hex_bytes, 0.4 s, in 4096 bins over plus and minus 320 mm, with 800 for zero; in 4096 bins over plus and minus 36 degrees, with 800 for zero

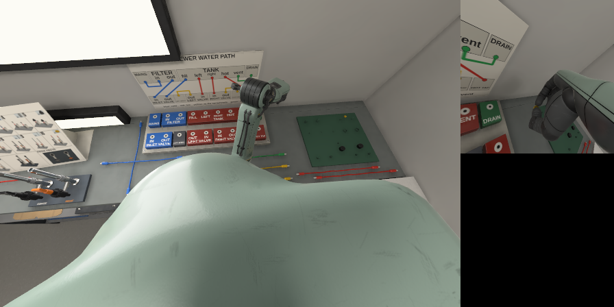R 177 520 476, 18 97 18, 66 -25 71, 0, tips 22 41 129, 25 67 131, 8 53 81, -14 50 71. Base. Camera 1641, 0 91 41, 100 0 0

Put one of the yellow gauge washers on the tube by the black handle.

A476577927E78B2546FEA800800800800800800800800800800800800800800800
